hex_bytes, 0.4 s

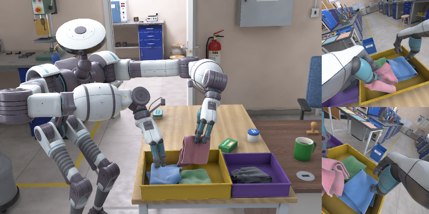R -29 643 1069, 14 99 1, 22 -3 -98, 39, tips 22 29 153, 29 87 155, 5 88 155. L 136 597 1145, -29 96 -1, -5 0 100, 4, tips 26 -40 155, 29 -65 156, 6 -63 153. Base. Camera 757, -1 37 93, 100 3 0

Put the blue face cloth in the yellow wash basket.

86371B83880F7B2505ACE800800800800800800800800800800800800800800800FF9800800800800800800800800800800800800
